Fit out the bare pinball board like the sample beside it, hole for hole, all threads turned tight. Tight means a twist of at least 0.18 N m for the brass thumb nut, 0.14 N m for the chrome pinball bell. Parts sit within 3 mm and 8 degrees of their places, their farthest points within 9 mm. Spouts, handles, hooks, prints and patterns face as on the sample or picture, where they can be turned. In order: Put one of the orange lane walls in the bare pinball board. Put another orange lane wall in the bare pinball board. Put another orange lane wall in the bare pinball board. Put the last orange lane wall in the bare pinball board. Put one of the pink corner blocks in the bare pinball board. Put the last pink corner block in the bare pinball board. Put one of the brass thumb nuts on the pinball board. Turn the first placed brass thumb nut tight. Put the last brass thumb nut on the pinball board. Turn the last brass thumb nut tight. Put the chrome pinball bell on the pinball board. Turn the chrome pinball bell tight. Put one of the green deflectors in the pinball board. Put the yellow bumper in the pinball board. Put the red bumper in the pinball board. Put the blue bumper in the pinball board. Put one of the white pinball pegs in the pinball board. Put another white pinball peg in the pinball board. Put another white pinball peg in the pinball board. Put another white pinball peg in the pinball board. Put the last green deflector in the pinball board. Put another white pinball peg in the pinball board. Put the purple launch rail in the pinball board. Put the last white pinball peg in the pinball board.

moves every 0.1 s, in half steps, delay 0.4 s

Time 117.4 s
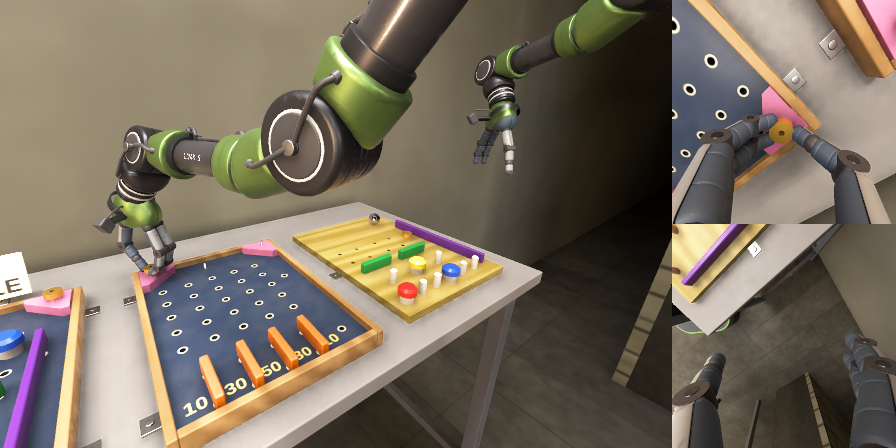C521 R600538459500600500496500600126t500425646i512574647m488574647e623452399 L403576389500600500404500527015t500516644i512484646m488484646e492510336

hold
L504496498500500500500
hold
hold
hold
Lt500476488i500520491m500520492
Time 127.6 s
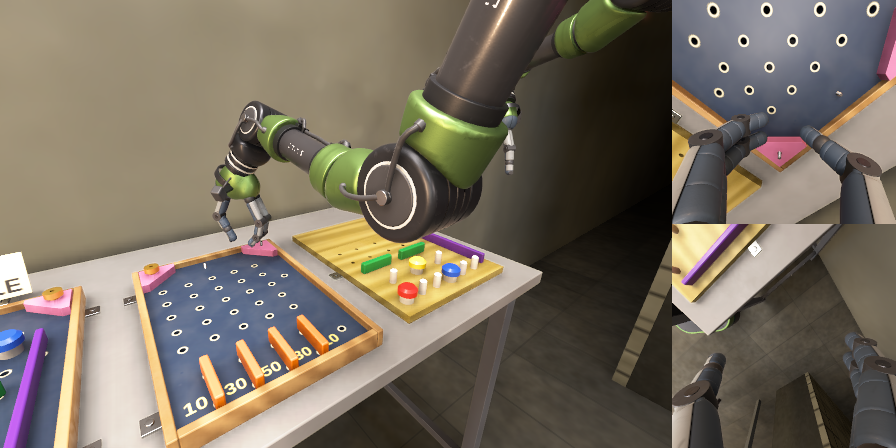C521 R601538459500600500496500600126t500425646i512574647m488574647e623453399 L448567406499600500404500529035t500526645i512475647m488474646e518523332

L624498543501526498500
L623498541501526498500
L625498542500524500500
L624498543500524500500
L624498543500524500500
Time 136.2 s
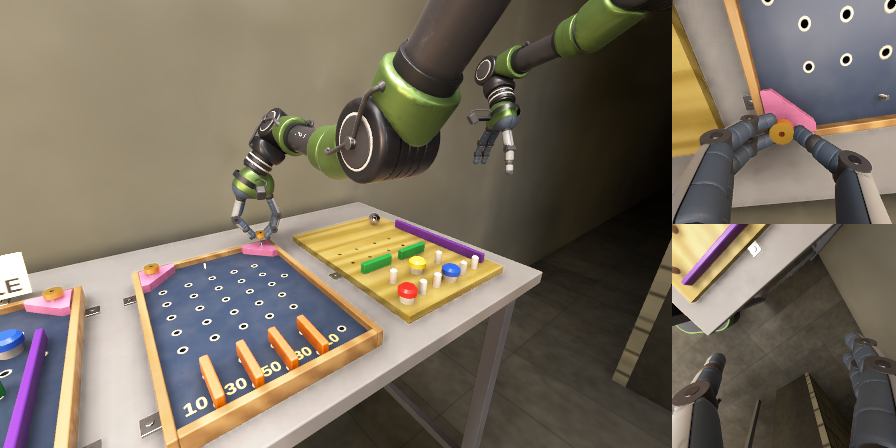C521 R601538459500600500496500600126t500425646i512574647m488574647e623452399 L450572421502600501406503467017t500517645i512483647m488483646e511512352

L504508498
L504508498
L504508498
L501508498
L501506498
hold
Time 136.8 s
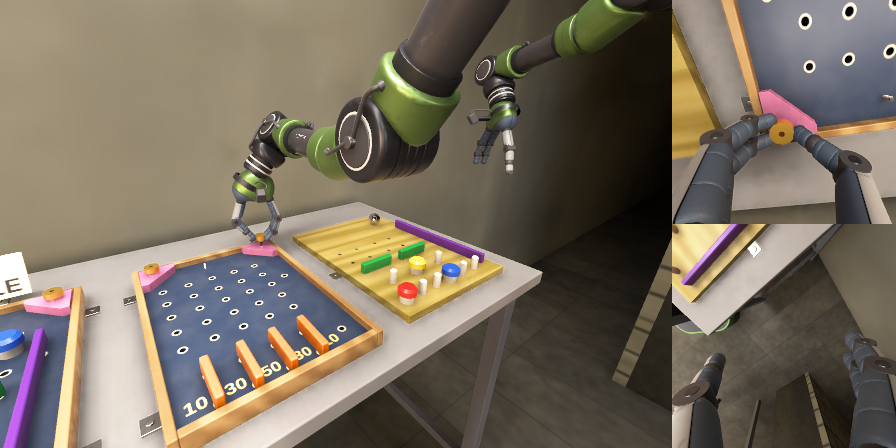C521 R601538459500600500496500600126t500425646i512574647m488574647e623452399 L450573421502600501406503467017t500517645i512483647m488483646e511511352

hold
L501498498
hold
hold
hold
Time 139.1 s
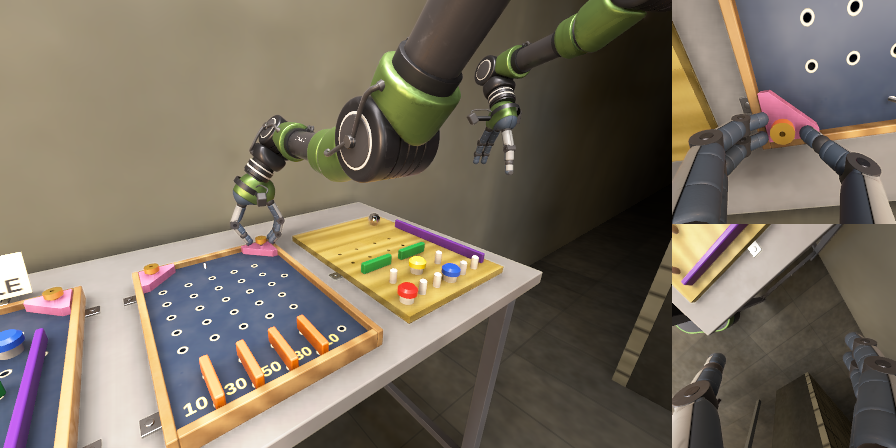C521 R601538459500600500496500600126t500425646i512574647m488574647e623452399 L450575421502600501406503467034t500526645i512475647m488476646e511511352

L549498517t500495500
L551498490t500494500
L539498462t500494499
L516500443
L491502440
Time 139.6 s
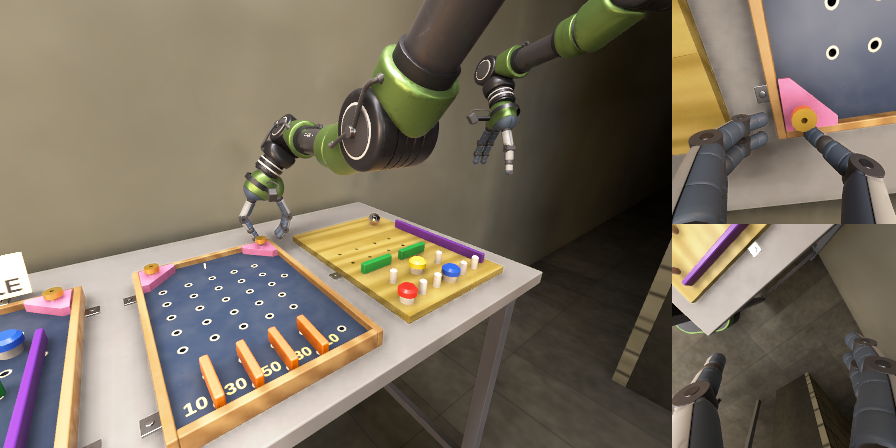C521 R600538459500600500496500600126t500425646i512574647m488574647e623452399 L455574428500600500406500466039t500531646i512475647m488475646e512509357

L466500454t500501500
L455500478t500504501
L453500508t500505501
L467500533t500506502
L489496554t500505502
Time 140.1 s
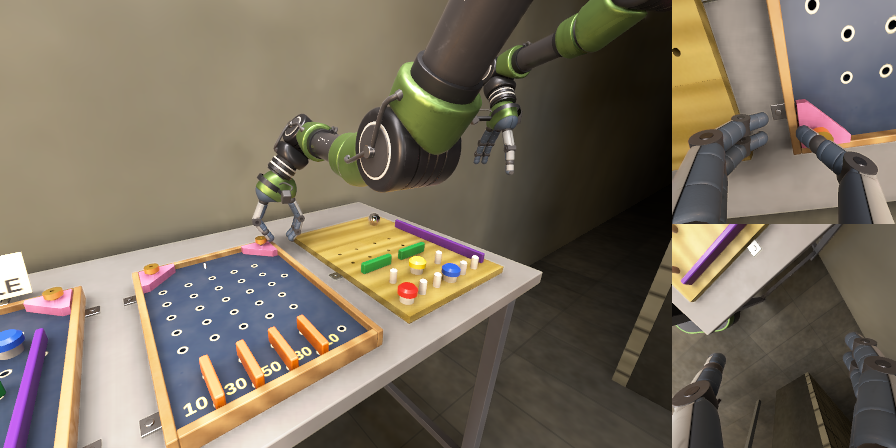C521 R601538459500600500496500600126t500425646i512574647m488574647e623452399 L461574422500600501406500466029t500521644i512475647m488475646e517515350

L515496555t500502501
L538496544t500499500
L551498519t500496499
L551498490t500494498
L539498462t500493498
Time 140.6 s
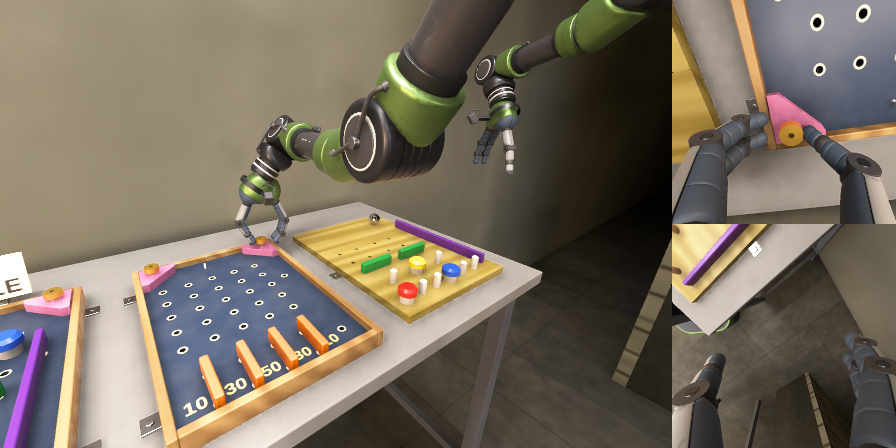C521 R600538459500600500496500600126t500425646i512574647m488574647e623453398 L453575423500600500406500466037t500529646i512475647m488475646e512511354

L517500441t500495499
L491500440t500498500
L467502452t500501500
L455502478t500504501
L454502506t500506501
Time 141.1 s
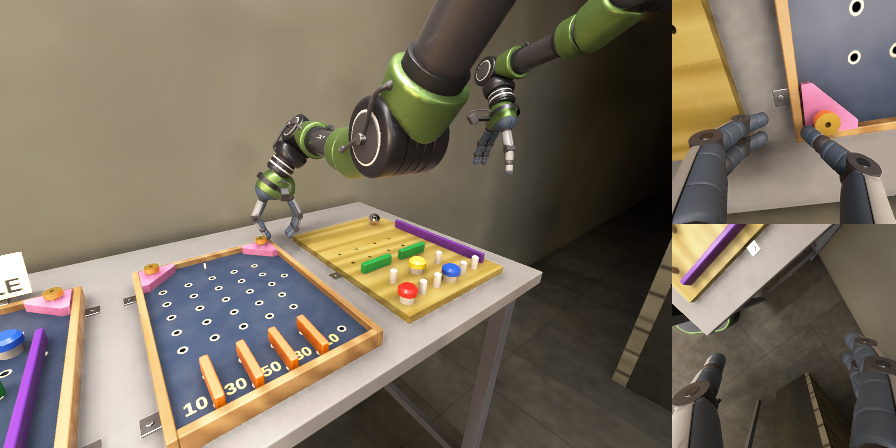C521 R601539460500600500496500600126t500425646i512574647m488574647e623452399 L461575428500600501406500467033t500526645i512475647m488475646e515512354

L467500533t500507502
L486496554t500506501
L514496556
L538496544
L551496519t500496500
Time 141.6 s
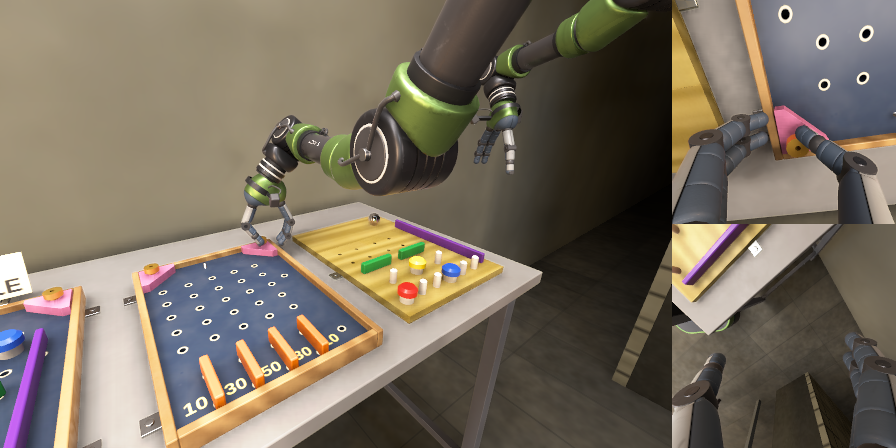C521 R601538459500600500496500600126t500425646i512574647m488574647e623453398 L456575419500600500406500466029t500521644i512475647m488475646e514514349

L552496488t500494500
L539498462t500494499
L516500443t500495499
L490502441
L467502452
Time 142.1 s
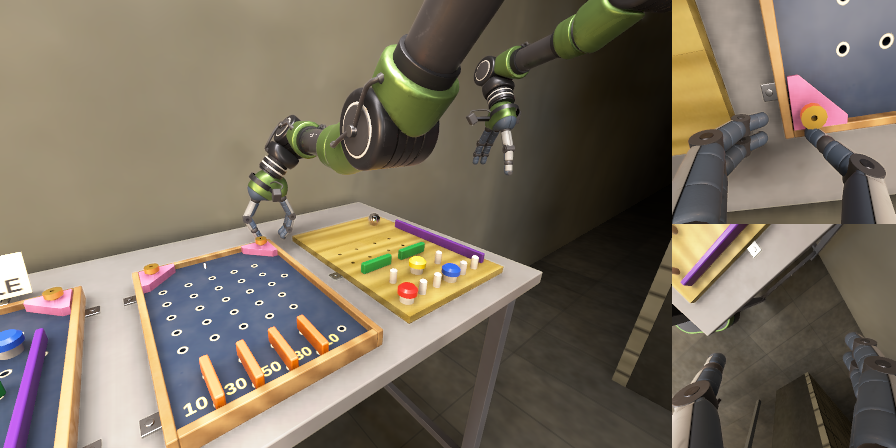C521 R600539460500600500496500600126t500425646i512574647m488574647e623452399 L457575429500600500406500466039t500531646i512475647m488475646e513509357

L455502478t500504501
L454500506t500506502
L467500533t500508502
L486496554t500507502
L514498556t500502500
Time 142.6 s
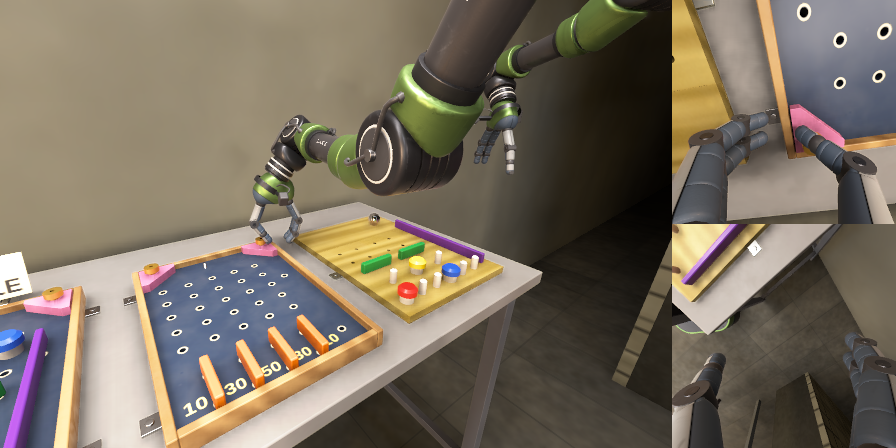C521 R601538459500600500496500600126t500425646i512574647m488574647e623452399 L460575420500600501406500466028t500520644i512475647m488475646e516515349

L538496544
L551496519t500496499
L551496487t500495499
L538498461t500494499
L516498443t500495499
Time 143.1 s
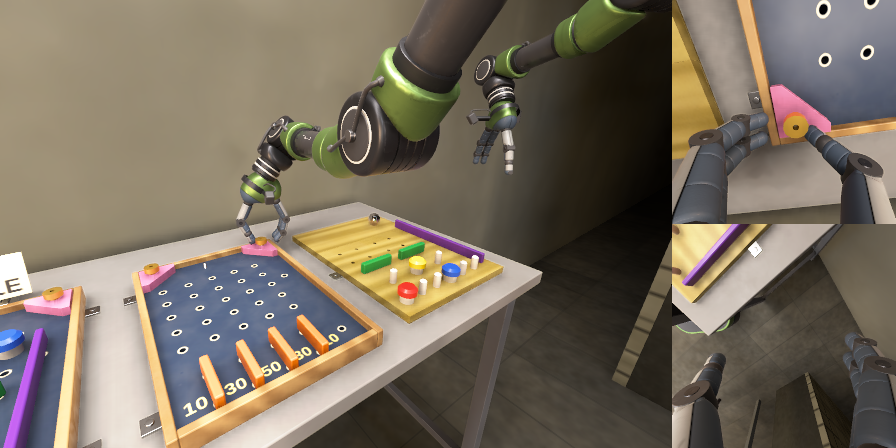C521 R600538459500600500496500600126t500425646i512574647m488574647e623453398 L453575426500600500406500466039t500531647i512475647m488475646e511509356

L490500439
L465502449
L458502466t500504501
Lt500506501
L487500494t500506501
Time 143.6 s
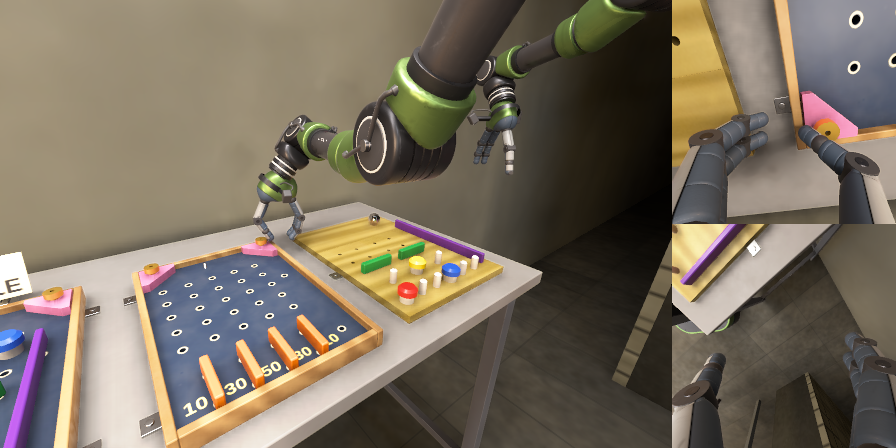C521 R601538460500600500496500600126t500425646i512574647m488574647e623452399 L462575425500600501406500467031t500523645i512475647m488475646e516513352

Lt500502501
hold
Lt500499500
hold
L501498498
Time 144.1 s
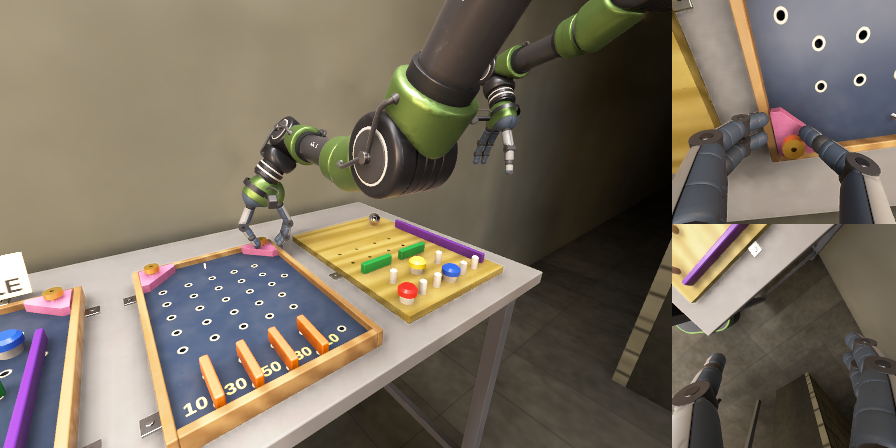C521 R600538459500600500496500600126t500425646i512574647m488574647e623453398 L455576418500600500406500466034t500526645i512475647m488475646e515515348

L500498503
L500498507
L499496512
L499496512
L498496513
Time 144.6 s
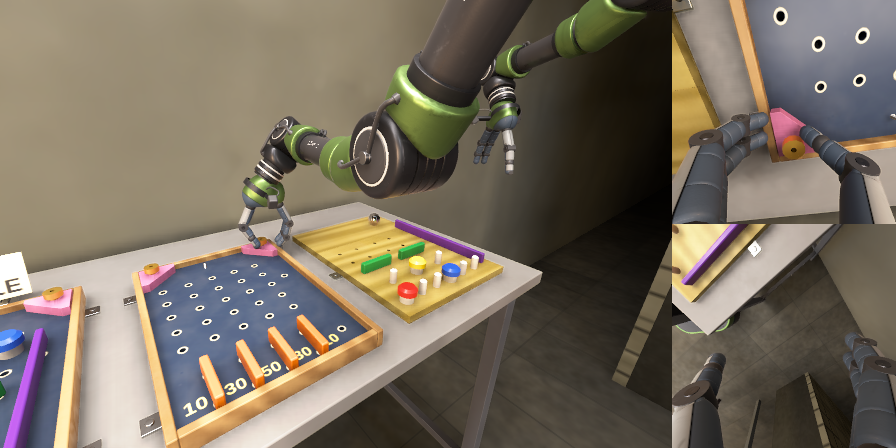C521 R601538459500600500496500600126t500425646i512574647m488574647e623452399 L456575418500600500406500466034t500526646i512475647m488475646e515515348

L496496512
L495496514
L497496515
L498496516t500496499
L501496516
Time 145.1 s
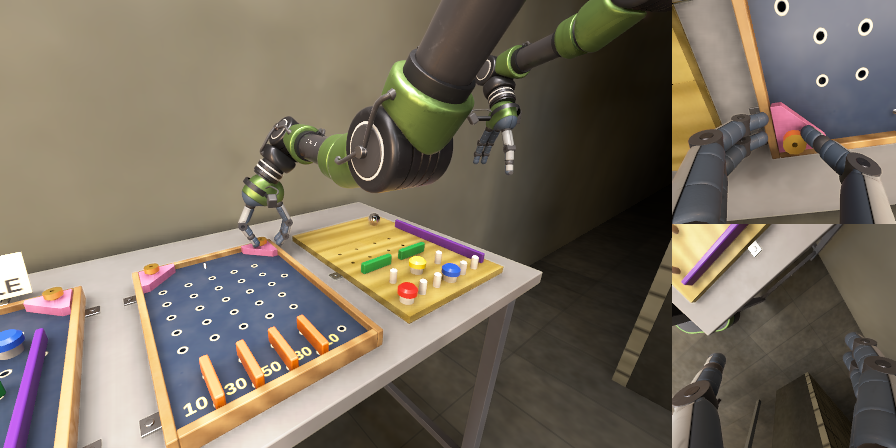C521 R601538459500600500496500600126t500425646i512574647m488574647e623452399 L455576420500600500406500466035t500527646i512475647m488475646e514514350

L504496515t500494499
L506496516t500493499
L508496516t500491499
L510498514t500490498
L514498512t500489498
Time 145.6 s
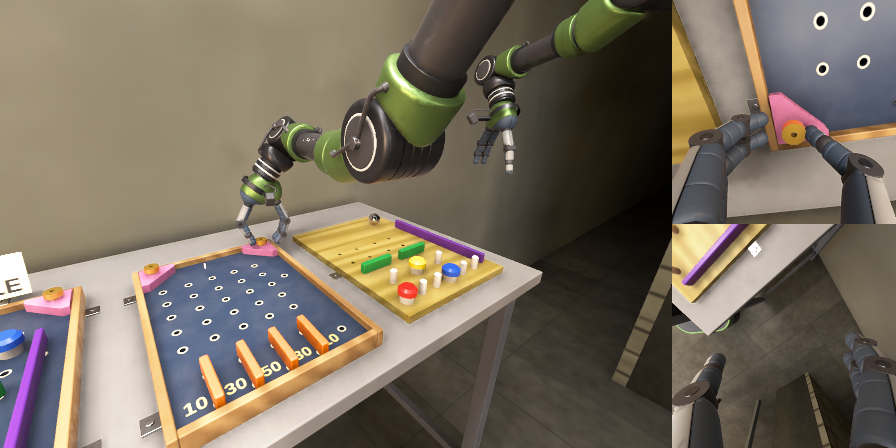C521 R600538459500600500496500600126t500425646i512574647m488574647e623453399 L453575422500600500406500466038t500530646i512475647m488475646e512512353

L515498510t500488497
L517498507t500488497
L518498506t500488497
L519498504t500489497
L520498499
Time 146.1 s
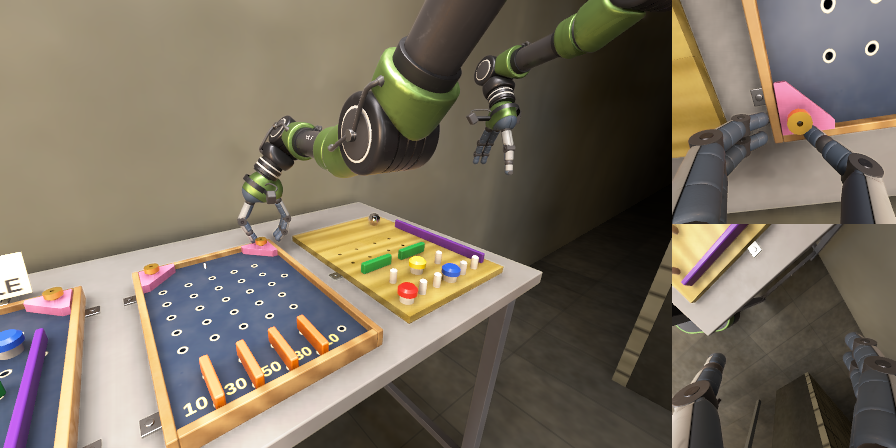C521 R600538459500600500496500600126t500425646i512574647m488574647e623452399 L453575426500600500406500466038t500530646i512475647m488475646e512509356

L518498498t500496499
L517498497t500500501
L516498499t500506502
L515498496t500507502
L513496495t500507501
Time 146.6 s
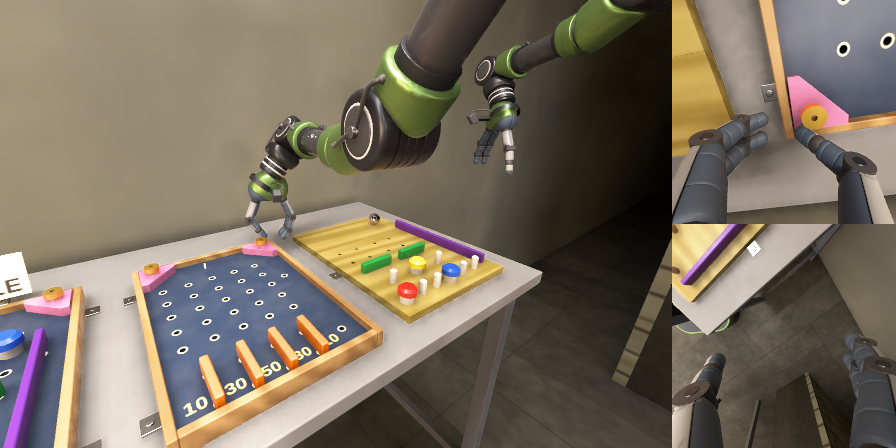C521 R601539460500600500496500600126t500425646i512574647m488574647e623452399 L456575429500600501406500466028t500520644i512475647m488475646e512509357

L514496490
L512498486t500504501
L512498484
L510498483t500503501
L506498482
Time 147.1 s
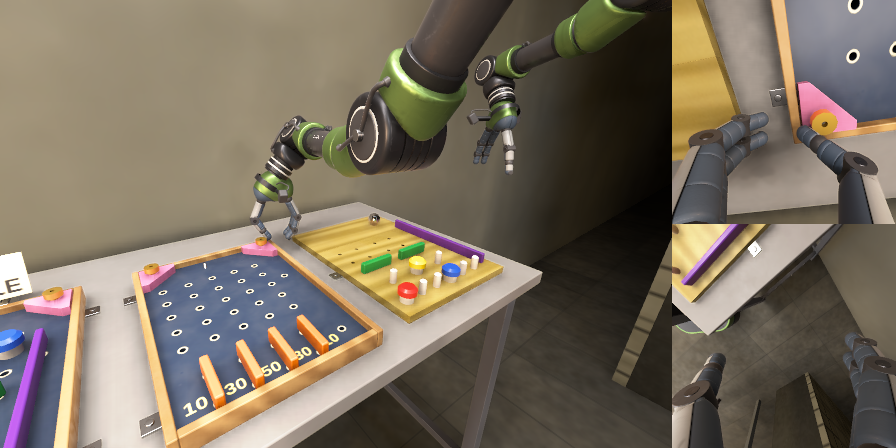C521 R601538459500600500496500600126t500425646i512574647m488574647e623452399 L459575428500600500406500466031t500523645i512475647m488475646e514510356

L503500482t500504501
L501500481
L499500480
L497500480t500505501
L494500481t500506501
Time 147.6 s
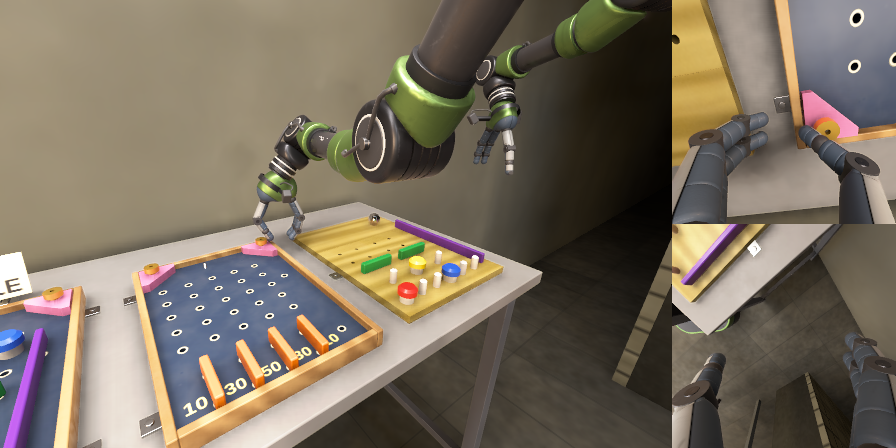C521 R601538459500600500496500600126t500425646i512574647m488574647e623452399 L462575426500600501406500466033t500525645i512475647m488475646e516512353

L493500483
L490500483t500507501
L488500486t500508501
L486500488500500500500t500509502
L485500490
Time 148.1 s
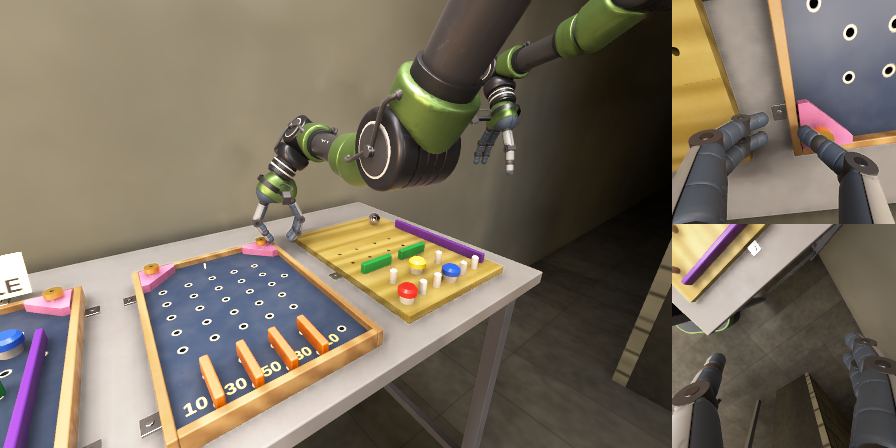C521 R601538459500600500496500600126t500425646i512574647m488574647e623452399 L462575423500600501406500466031t500524645i512475647m488475646e517514351

L484500491t500510502
L482500494t500511502
L480500498
L481498499
L482498502
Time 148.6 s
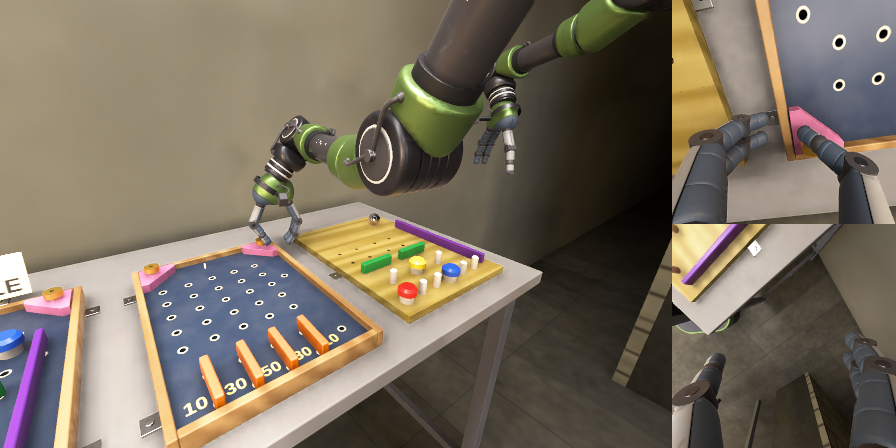C521 R601538459500600500496500600126t500425646i512574647m488574647e623453399 L460575420500600500406500466031t500523645i512475647m488475646e516515349

L483498507
L487498508t500502500
L491498506t500495499
L495496507t500493499
L496494509t500492499
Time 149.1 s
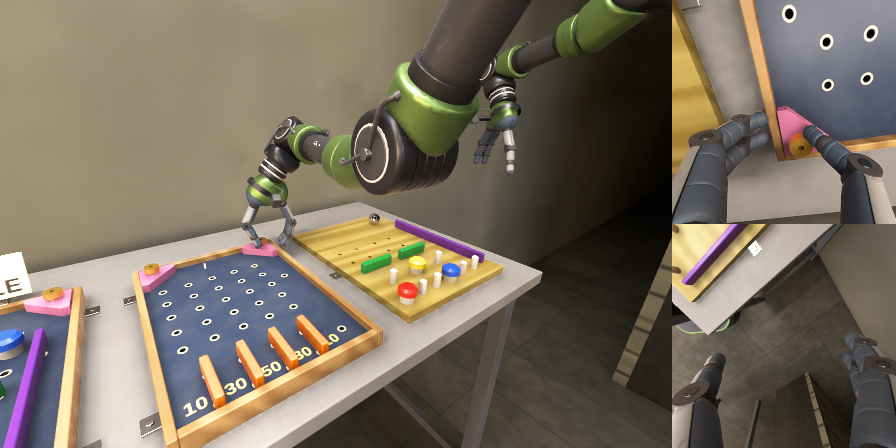C521 R601538459500600500496500600126t500425646i512574647m488574647e623453398 L457575419500600500406500466040t500532647i512475647m488475646e515514349

L497494510t500493499
L497496510t500492498
Lt500492498
Lt500492498
Lt500492498
